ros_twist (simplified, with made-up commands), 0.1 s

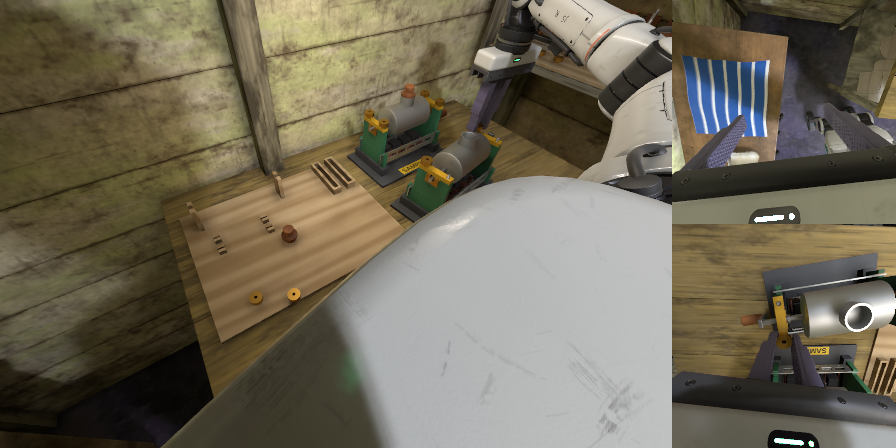R 307 -744 162, 0 0 -100, 37 93 0, 25. L 466 398 295, 0 0 -100, 0 -100 0, 128. Base. Head -46 50. Camera 124 -56 527, 45 -46 -77, -72 -70 0

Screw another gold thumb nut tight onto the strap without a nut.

right_twist: {linear: {x: 0.000, y: 0.000, z: 0.000}, angular: {x: 0.00, y: 0.00, z: 0.00}}
right_gripper: {position: 0.040}
left_twist: {linear: {x: 0.000, y: 0.000, z: 0.000}, angular: {x: 0.00, y: 0.00, z: 0.00}}
left_gripper: {position: 0.128}
cmd_vel: {linear: {x: 0.000, y: 0.000}, angular: {z: 0.00}}
head: {pan: 0.00, tilt: 0.00}
